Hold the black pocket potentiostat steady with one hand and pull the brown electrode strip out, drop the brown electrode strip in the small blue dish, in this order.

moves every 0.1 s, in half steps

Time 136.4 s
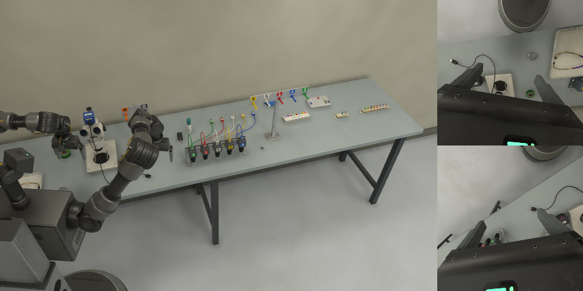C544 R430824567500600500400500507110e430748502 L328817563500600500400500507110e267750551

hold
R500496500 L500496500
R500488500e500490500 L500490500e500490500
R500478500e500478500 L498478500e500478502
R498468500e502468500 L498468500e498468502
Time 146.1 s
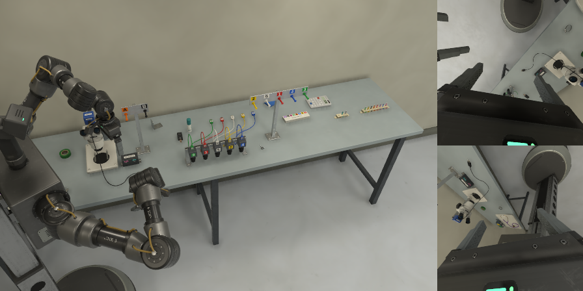C544 R420793489452580536503543410110e459761405 L399762527500600500436500577110e348696563

B557497443
B562496438
B565496435
B567496435
B566496434
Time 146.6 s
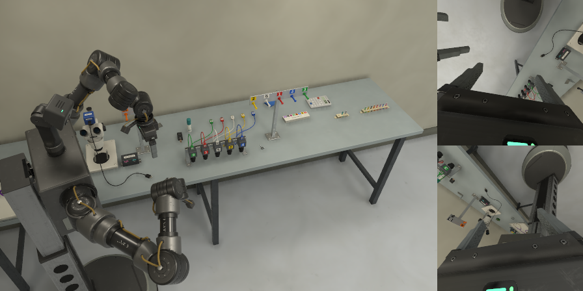C544 R448793482461580546482543411110e466761392 L436762525500600500455500590110e395696572

B563496437
B558497443
B552497450
B545498455
B535498465
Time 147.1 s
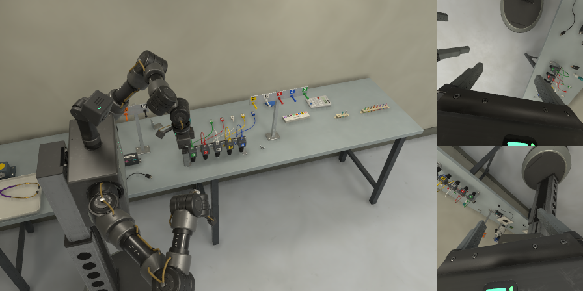C544 R470793472471580553464543417110e470761379 L467762516500600500474500597110e438696570

B525499475
L494498502 B514499487
R494498504 B505499498
B503499506
B506499514
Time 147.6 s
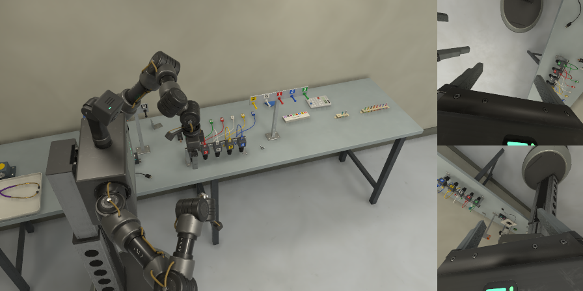C544 R477793469474580555460543419110e472761377 L476762513500600500479500598110e448696569

B510500524
B514500534
L508502504 B519500543
B522500551
L498500506 B525501561
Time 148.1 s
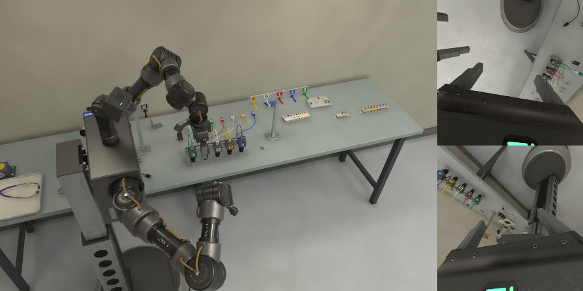C544 R490793484468580551471543415110e497761393 L484762527500600500467500594110e448696579

R498498506 B527501568
B529502573
B531502578
R502500502500498500500 B533502580
B535503583
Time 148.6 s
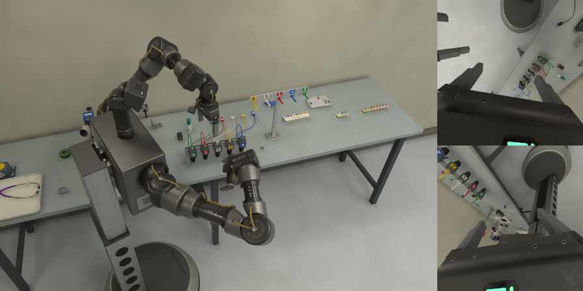C544 R508793519455580541495543410110e539761433 L491762559500600500444500583110e443696600

B536503586
B535503584
B535503583
L496498500 B535503582
B534503579
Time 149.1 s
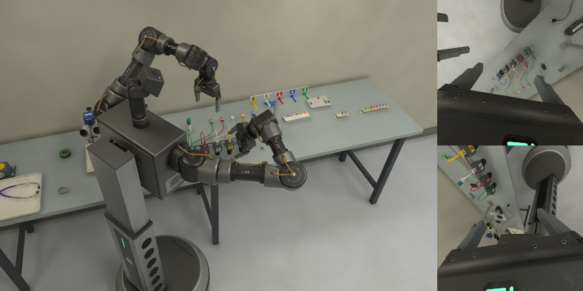C544 R517793564445580525523543413110e573761492 L488762598500600500421500561110e430696622

B532503575
B530503570
B527502562
B524502554
L498498492 B521502549
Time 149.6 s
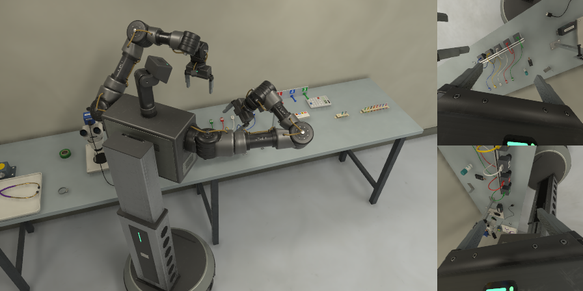C544 R513793603440580510544543421110e586761546 L477763628500600500408500539110e415696636

B518502541
L500500498 B514501530
B511501522
R500500494502502500500 B507501515
L502498494
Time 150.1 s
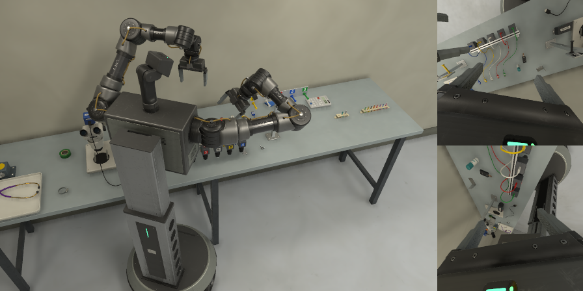C544 R509793619440580503553543427110e587761571 L470763640500600500404500529110e407696641

R500498494
hold
hold
R500500502
hold
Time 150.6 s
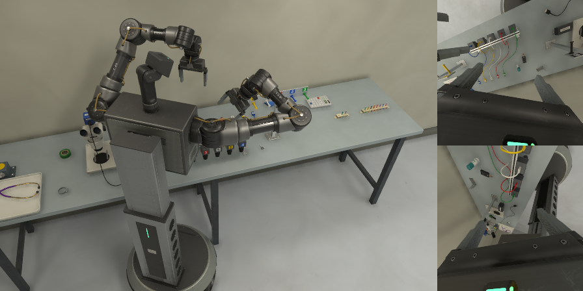C544 R509793618440580504552543427110e587761570 L470762639500600500404500528110e408696641

hold
hold
L500500498500472500494e494490492 B500500500
L500500500500442500488e491482482
L498500500500418500500e487476473
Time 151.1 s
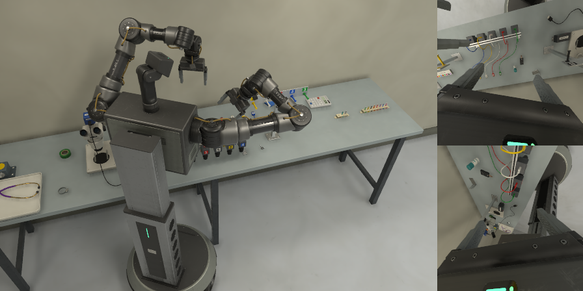C544 R509793618440580504552543427110e587761570 L470762639500600500400500508099e407694639

L498498500500402500494e487474471
L498498500500392500500e489480479
L500500500500388500494e492490490
L500500500500390500500e498500500
L500500502500390500494e498502502
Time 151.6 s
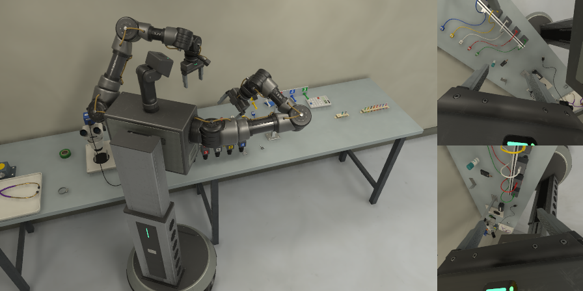C544 R509793618440580504552543427110e587761570 L470762639500600500437500422087e405690634

L500500502500390500500e498500502
L498500500500392500494e500502502
L498500498502404500500e498498500
L500500500502424500500
L498506502500452500500
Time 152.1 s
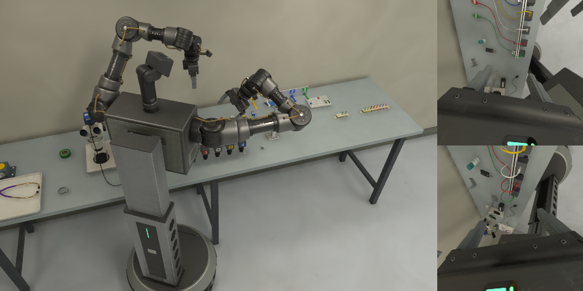C544 R509793618440580504552543427110e587761570 L470762639500600500522500402075e405690635

L494518508498476502500
R494504506502498498500 L485532517496484502500
R486506509502494496492e495492520 L479546521494482504496e488526540
R471512517504490492500e490484538 L473562529492476506500e488536551
R459518526508486490483e483478555 L468574535490470506494e487546563
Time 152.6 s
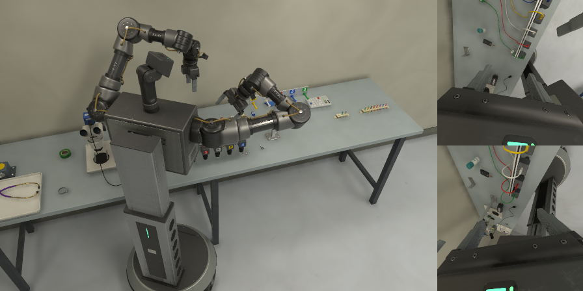C544 R507794620441581503555543429110e586759575 L467771642498600497540498408075e403696644

R444526534513482487500e473466573 L468580537488466505500e483554567
R436532539513478483491e462456588 L468582539490466506500e483558563
R430534543515476481500e451462604 L466582537490466508500
R428532545517476481490e437470609 L466580537490466506495
R428534545517476481500e429474607 L466582537490466506500
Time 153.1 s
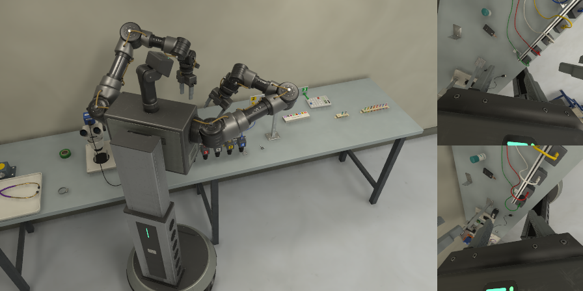C544 R489803630454589503575541448074e575750599 L458794653495599484569492428064e399712661

R430534545517474481491e422462597 L466582537490466508500
R430532545515474481500e416462590 L468580537490466508500
R430532545517476481490e406474588 L468580537490466506496
R428534545517476483500e400470576 L468580535490466506500
R428532545515476483491e397470567 L470580535490466506500
